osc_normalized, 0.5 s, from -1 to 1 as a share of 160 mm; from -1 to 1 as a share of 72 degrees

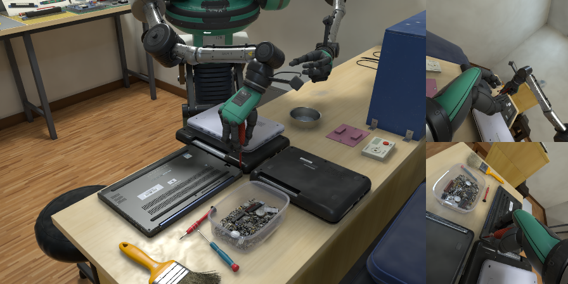R 581 4 97, -9 3 -100, 53 -85 -7, 10, tips 15 33 124, 24 57 125, 6 58 125, -10 43 56, -22 42 51. L 363 211 207, 37 -93 -2, -93 -36 -3, 42, tips 15 -18 124, 23 -75 126, 6 -75 125, -10 -40 66, -21 -39 60. Base. Camera 1373 -137 584, -85 8 -51, 11 99 -2

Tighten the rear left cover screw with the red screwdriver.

[0.006, 0.001, 0.050, -0.003, 0.001, 0.385, 0.99, 0.000, 0.000, 0.000, 0.000, 0.000, 0.000, 0.000, 0.000, 0.000, 0.000, 0.000, 0.000, 0.000, 0.000, 0.000, 0.000, 0.000, 0.000, 0.000, 0.000, 0.000, 0.12, 0.000, 0.000, 0.000, 0.000, 0.000, 0.000, 0.000, 0.000, 0.000, 0.000, 0.000, 0.000, 0.000, 0.000, 0.000, 0.000, 0.000, 0.000]
